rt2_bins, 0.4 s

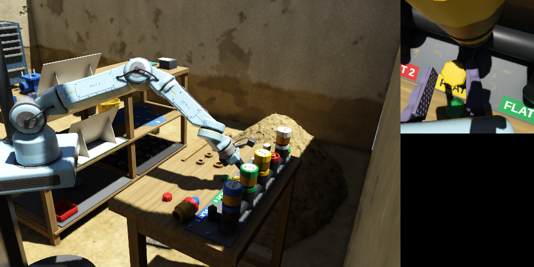R 776 -257 73, 61 -22 -76, -32 -95 2, 40. Base. Camera 341 -1201 674, 25 88 -41, 97 -26 3

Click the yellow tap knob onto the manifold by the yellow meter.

0 125 127 142 128 128 128 115 128 128 128
